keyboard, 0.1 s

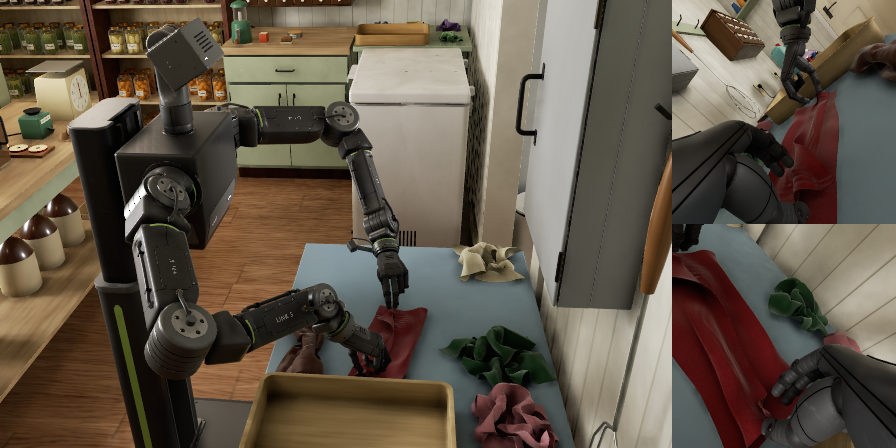R 41 884 1032, 3 100 0, 100 -3 5, 21, tips 13 23 105, 20 56 105, 5 56 105, -8 33 55, -18 33 50. L 100 883 1259, 6 91 -40, -14 41 90, 33, tips 12 -16 104, 20 -62 105, 5 -62 106, -8 -34 56, -18 -33 50. Base. Camera 1675, -1 47 88, 100 3 0

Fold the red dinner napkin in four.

R> f2 x1 L> f1 s1
